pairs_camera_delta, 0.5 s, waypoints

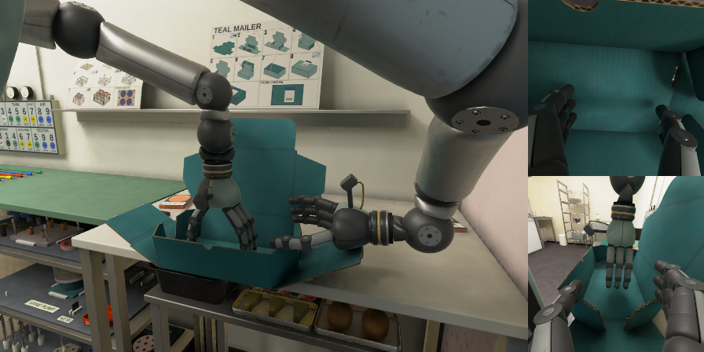R 49 95 593, -93 3 37, 34 -36 87, 105, tips 0 -59 147, 23 63 148, 0 63 148, -23 67 147. L -95 144 668, 0 98 21, -94 -7 32, 119, tips 0 69 146, 23 -67 147, 0 -68 147, -23 -68 147. Base. Camera 315, 0 -98 -21

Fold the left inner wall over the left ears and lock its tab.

R: position x=-2 y=+4 z=-1 rotation rx=-0.8 ry=-0.1 rz=+0.0 grip=+10 thumb thumb_x=+0 thumb_y=-8 thumb_z=-2 index index_x=+0 index_y=+3 index_z=-1 middle middle_x=+0 middle_y=+3 middle_z=-1 ring ring_x=+0 ring_y=-1 ring_z=+0 | L: position x=-41 y=-105 z=-23 rotation rx=-0.4 ry=+0.4 rz=-1.7 grip=-32 thumb thumb_x=+0 thumb_y=-14 thumb_z=-1 index index_x=+0 index_y=+20 index_z=-1 middle middle_x=+0 middle_y=+20 middle_z=-1 ring ring_x=+0 ring_y=+20 ring_z=+0 | base forward=+0 left=+0 turn_left=+0.0
